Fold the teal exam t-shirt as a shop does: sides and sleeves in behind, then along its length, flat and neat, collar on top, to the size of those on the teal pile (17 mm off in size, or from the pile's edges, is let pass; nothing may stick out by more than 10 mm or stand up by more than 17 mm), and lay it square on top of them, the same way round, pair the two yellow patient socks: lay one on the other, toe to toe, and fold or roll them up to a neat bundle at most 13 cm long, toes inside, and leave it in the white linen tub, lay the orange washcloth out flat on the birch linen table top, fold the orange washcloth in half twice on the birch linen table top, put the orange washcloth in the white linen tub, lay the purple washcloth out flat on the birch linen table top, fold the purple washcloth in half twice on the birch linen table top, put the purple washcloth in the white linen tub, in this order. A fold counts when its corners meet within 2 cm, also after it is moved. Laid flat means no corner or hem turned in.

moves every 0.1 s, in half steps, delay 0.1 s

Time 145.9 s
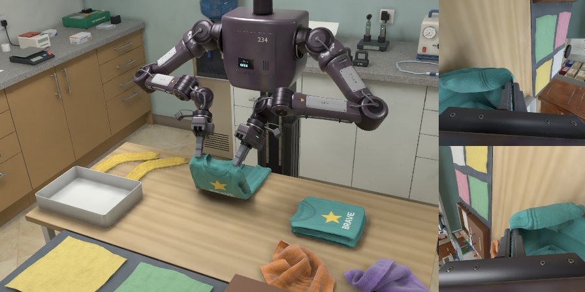C528 R471702605489571431511570570002e419665706 L502702589450571450449430450003e613666604

R494512493507504499500 L495512491507496494500
R491516490510504498500 L493518486508496492500
R492518488512506497500 L493518486508496492500
R492520488514506497500 L493520486510494491500
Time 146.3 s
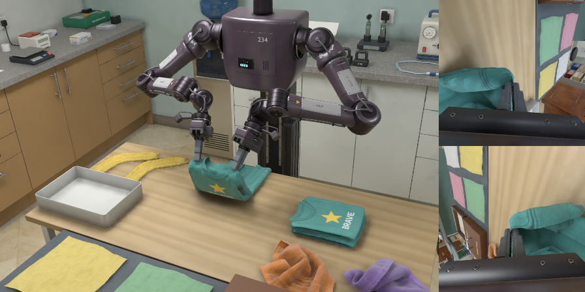C528 R469705603488575435514566574002e421669703 L501705587455576453448434446003e608670604

R490522487516506498500 L491522485511494490500
R489524484517508496500 L490524483512494488500
R488524482517508496500e515502450 L490526483514492489500e450500485
R489528480517508496500e503486449 L489526480514492489500e457484474
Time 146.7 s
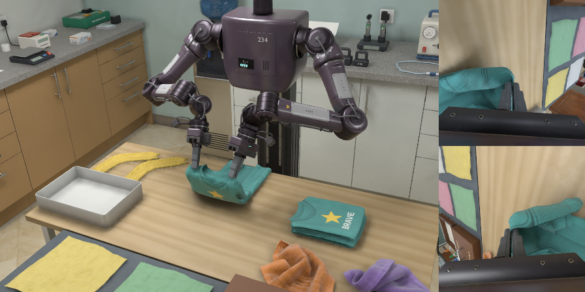C528 R467710599487583445519556580002e428674693 L498711583463583458445444438003e597674604

R489528480517508496500e499478447 L489526480514494489500e458476471
R489528480518508495500e500476450 L487528479514494489500e458478475
R487528479518508495500e503478453 L488528477514492489500e458476475
R488528477518508493500e506478452 L488528477516492489500e459474478
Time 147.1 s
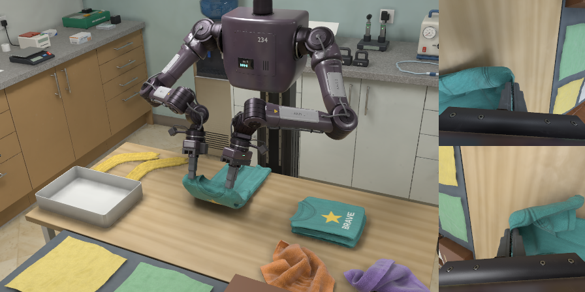C528 R464717594487590457526544586002e428670682 L495717578472590465445456429003e588670599

R487528479520506494500e507476453 L490528478516492489500e459474480
R488528477519506495500e507472453 L490528478516492489500e458474482
R488530477518508495500e509472454 L487528479516494489500e455472483
R488530477518508495500e513472455 L488530477516494489500e452470485
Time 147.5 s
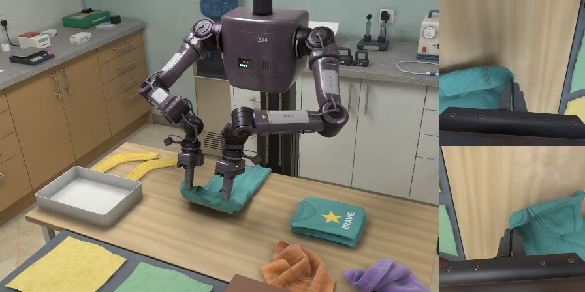C528 R461724589490595472533530590002e429664672 L493724572482595475446470421003e579665594

R488530477518508495500e516472454 L488530477514492489500e450468489
R488530477516508494500e520472454 L487530479515492491500e449470491
R487532479514506493500e524474456 L488530477515494491500e446472494
R489530480514506493500e528474456 L488530477512494492500e444472499
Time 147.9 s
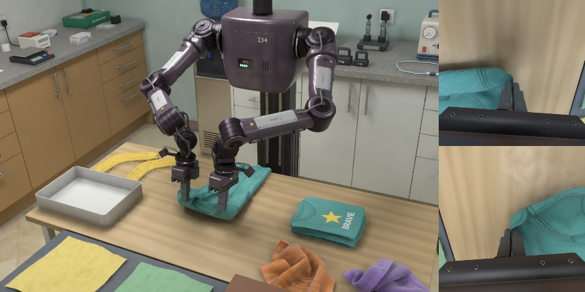C528 R458732583493599485539517590002e433658662 L489732567491599486448484416003e569658591

R489528480514506493500e536474452 L487528479512494492500
R489528480511506494500e542482455 L489526480511494494500
R490526483511506496500 L492526483509494493500
R491522485511504496500 L493524486509494495500
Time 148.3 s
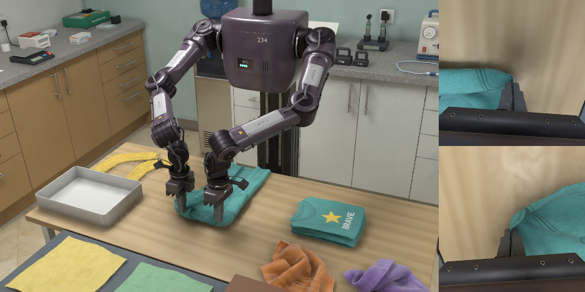C528 R455739578498600495544505590002e439654653 L486738561497600496452495413003e556654593

R494518489508504497500 L494518489508496497500
R496510494 L501510494
R499502502
R502498505500500500500
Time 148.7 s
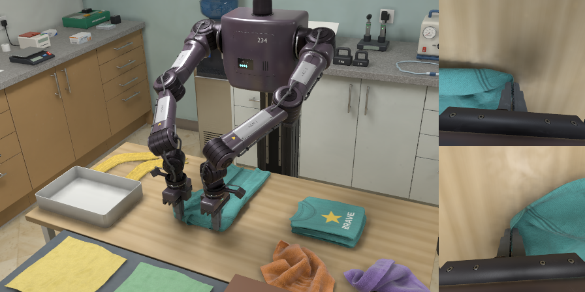C528 R453742575500600500546500589002e448652646 L485742559500600500454500411003e545651597

hold
hold
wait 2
R502496505 L503498503
hold
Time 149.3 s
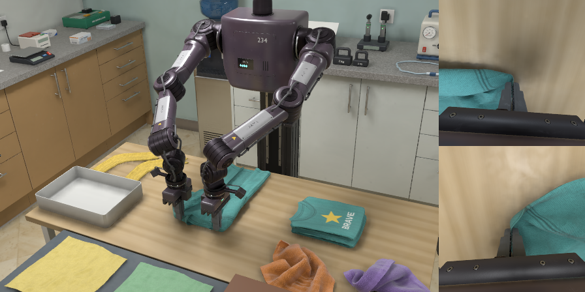C528 R453742575500600500546500589002e448652646 L485742559500600500454500411003e545651597

hold
R502498505
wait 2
R502498505500500500528 L503498503500500500528
hold
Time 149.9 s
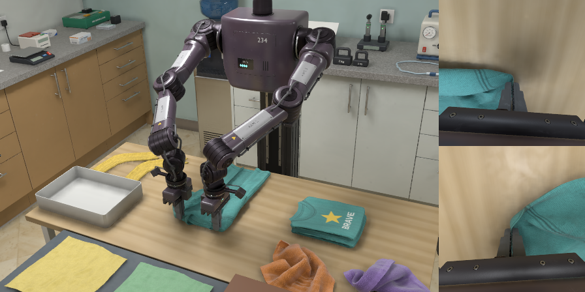C528 R454742576500600500546500589002e448652647 L485742559500600500454500411003e545651597

hold
L504498506498500499500
R501496503
L503498503
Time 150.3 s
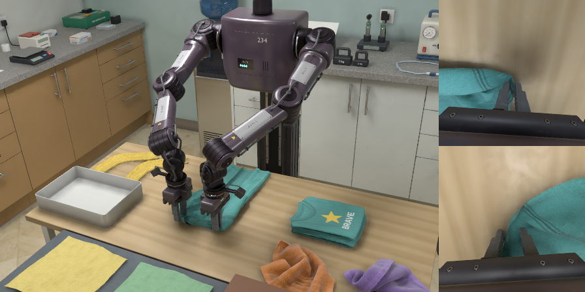C528 R454742576500600500546500589030e447652647 L485742559500600500454500411017e545651597

R501494503 L502494501497500501500
R500494500497500501500 L502492501497500503500
R499494497495500502500 L501494498495498502500
R498492495494500504500 L499492497494498504500
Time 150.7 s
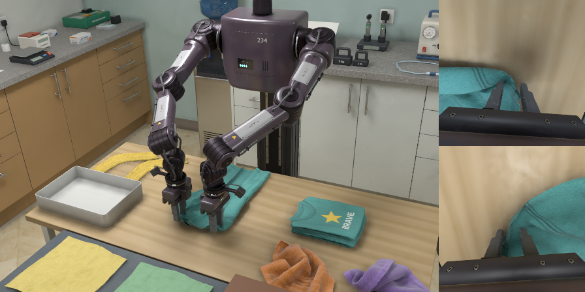C528 R453741575499600499546502589030e447652647 L485741558499600498454498411031e546651597

R496490494494500504500 L499490497494500504500
R497486497494500504500 L502488496495500502500
R498478504495500502500 L504478500495502502500
R496470509495500502500 L509470504
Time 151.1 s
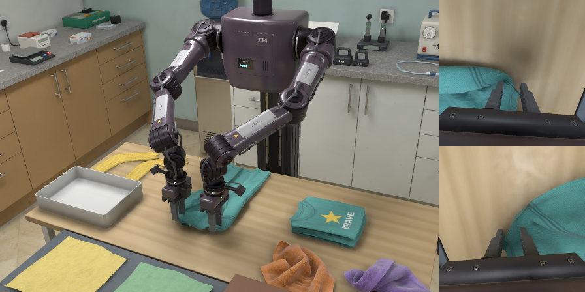C528 R453739573497600494546507589030e445652648 L484739557497600494454493411031e549652595

R496462514 L512464507497500501500
R496460518497500501500 L514460508497498503500
R494466519e478486510 L518464508
R492474523e479478508 L520470509500500500500e516486488
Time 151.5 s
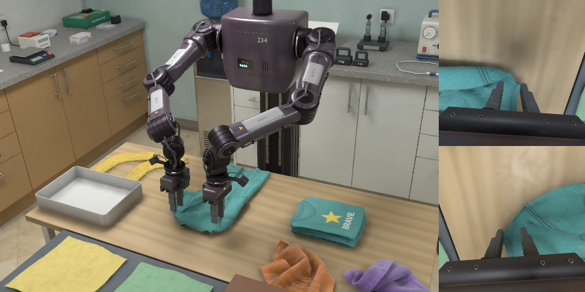C528 R451731576496600491546510588030e438651652 L486732558495599491455490412031e556651592

R492478529503500499500e479478508 L522476510503500499500e510478487
R491484535505500498500e478480510 L525478509503500497500e509476489
R489486541505500498500e474480515 L526480509505500498500e512476488
R488488547503500497500e472478520 L530480511505500498500e515478487
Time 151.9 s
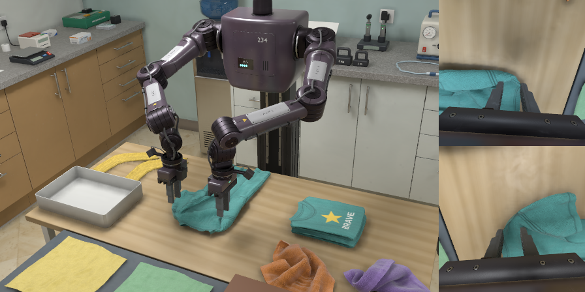C528 R449727582496600494546507589030e432646656 L491727559497600493454492411031e561647589

R488488552503500497500e468474523 L535484511505500498500e518478488
R487490555505500498500e467470525 L537486510505500498500e520478489
R485492559505500498500e468468528 L537488510503500497500e522478490
R485492563505500498500e469466532 L539488511503500497500e522478490
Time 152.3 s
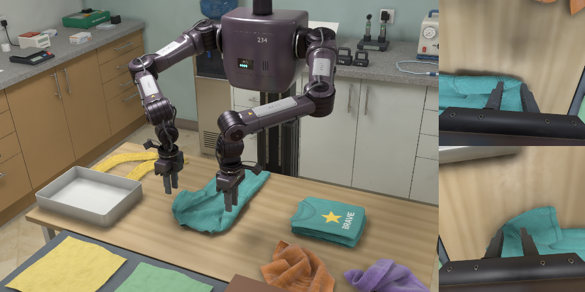C528 R446725594498600497546504589030e424641662 L498723561498600497454496411031e568643586

R484494567505500498500e470464535 L541492511505500498500e526480492
R485496563505500498500e473468532 L539494511505500498500e520482494
R492498538e486482518 L525496507e512488497
R498500514e498496504
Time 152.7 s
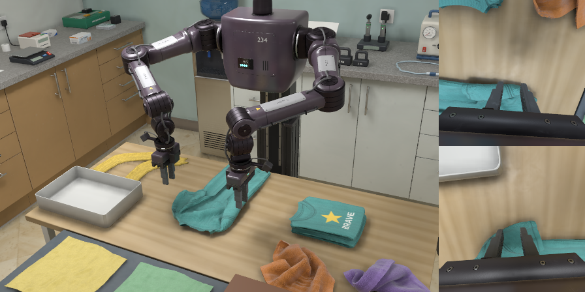C528 R443724607500600500546500589030e416633671 L506722563500600500454500411031e574638583

Re502498495
hold
hold
hold
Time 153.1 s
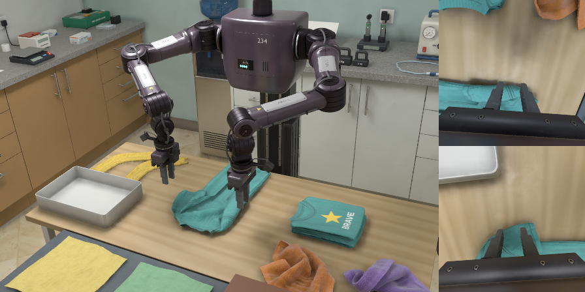C528 R442725607500600500546500589030e416632672 L507722563500600500454500411031e575638583

hold
hold
L503500503
hold
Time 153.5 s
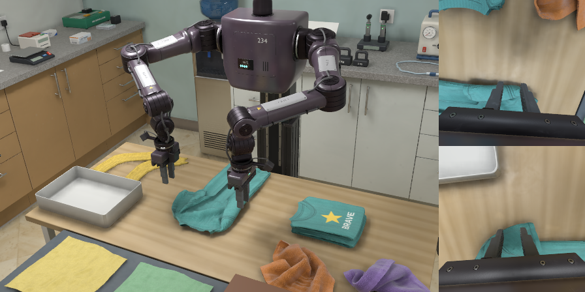C528 R442725607500600500546500589030e416632672 L507722563500600500454500411031e575638583

hold
hold
R505500504500492500500 L500498511500500500497
R508502506500486500500e503492493 L497500521e489490500
R512502507500482500500e504484491 L496502529e492484499
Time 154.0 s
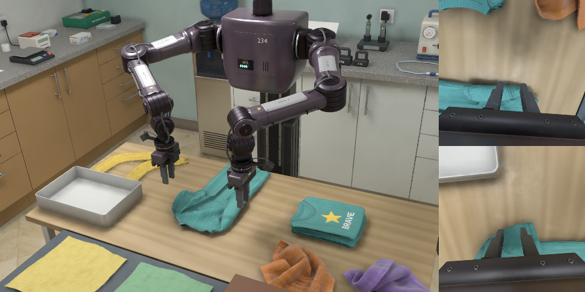C528 R443725607500600500544500590030e416632672 L507722564500600500454500411031e576638583

R512502507500480500500e504488491 L495502531e492484499
R514504508500478500500 L495506533e492484499
R514506508500474500500 L495506533e487484499
R514508508498472499500 L494506534500502500500e489484500
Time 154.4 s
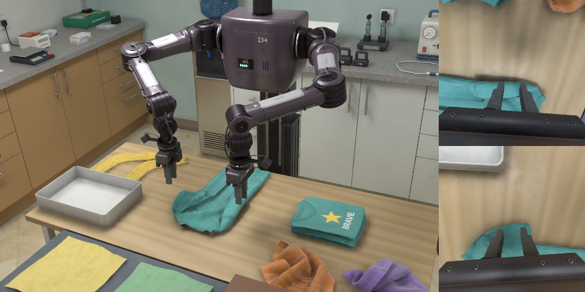C528 R445726609500600500530500595030e416630671 L505723570500600500454500411028e575634583

R514508508498472499500 L494506534e485486500
R513508510500472500500 L496508535e487490501
R516508509500470500500 L496510535e487494501
R515510506500468500500 L496512533
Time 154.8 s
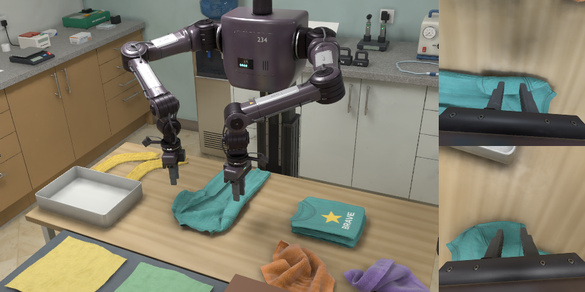C528 R448728610500600500509500600030e416629670 L504725577500600500454500411028e573631583

R513510506500468500500 L496512533
R512512507500468500500 L497512531
R514514508500468500500 L499512528
R513512506500466500500 L499514528
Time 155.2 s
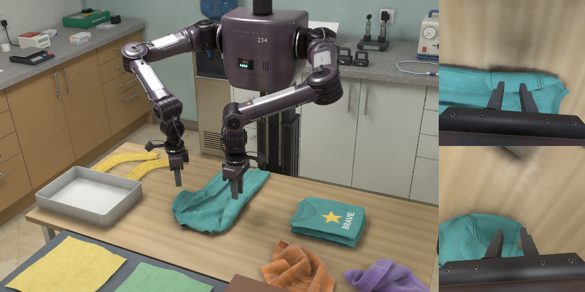C528 R451731612500600500484500599030e417630669 L503728584500600500454500411028e571632583

R510512507500468500500 L498516525
R508514506500474500500 L499516522
R509514504498478499500 L500514520
R507514503498482499500 L501516518
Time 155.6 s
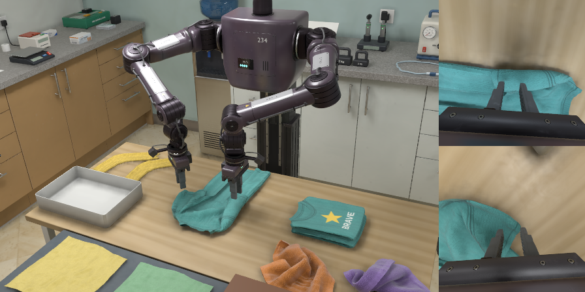C528 R453734613500600500461500592030e418631668 L502732589500600500454500411028e570635583

R507516505500484500500 L502518516
R507516505499486502500 L500518515
R507514503499486502500 L501518513
R505514502500486500500 L501518512
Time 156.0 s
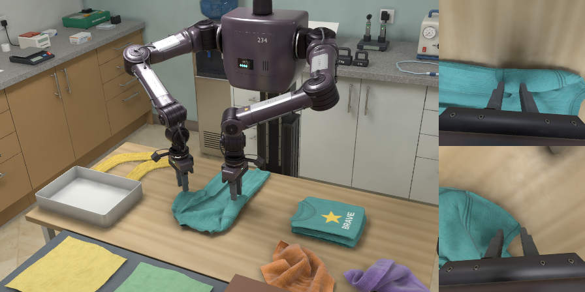C528 R454738613500600500449500586030e418632667 L502736593500600500454500411028e569637584

R504514502500488500500 L502518510
R505514504500488500500 L500516509
R505512504500488500500 L501516507
R504510502500490500500 L504514506
